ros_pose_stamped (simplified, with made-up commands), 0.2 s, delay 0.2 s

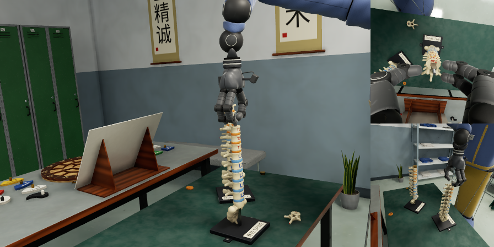R 596 151 387, 1 2 -100, 20 98 2, 41, tips 0 -33 158, 15 31 160, -15 30 160. Base. Camera 304 1236 596, 39 -90 -18, -92 -38 -7
pose: {position: {x: 0.5962, y: 0.1513, z: 0.3871}, orientation: {x: 0.101, y: 0.995, z: 0.009, w: 0.003}}
gripper: {position: 0.0408}
thumb: {thumb_x: 0.0000, thumb_y: -0.0329, thumb_z: 0.1580}
index: {index_x: 0.0152, index_y: 0.0305, index_z: 0.1603}
middle: {middle_x: -0.0152, middle_y: 0.0303, middle_z: 0.1597}
base: {forward: 0.0000, left: 0.0000, turn_left: 0.000}

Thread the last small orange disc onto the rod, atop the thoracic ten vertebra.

pose: {position: {x: 0.6769, y: 0.1091, z: 0.3851}, orientation: {x: 0.116, y: 0.993, z: 0.011, w: 0.009}}
gripper: {position: 0.0415}
thumb: {thumb_x: 0.0000, thumb_y: -0.0329, thumb_z: 0.1590}
index: {index_x: 0.0152, index_y: 0.0309, index_z: 0.1602}
middle: {middle_x: -0.0152, middle_y: 0.0310, middle_z: 0.1596}
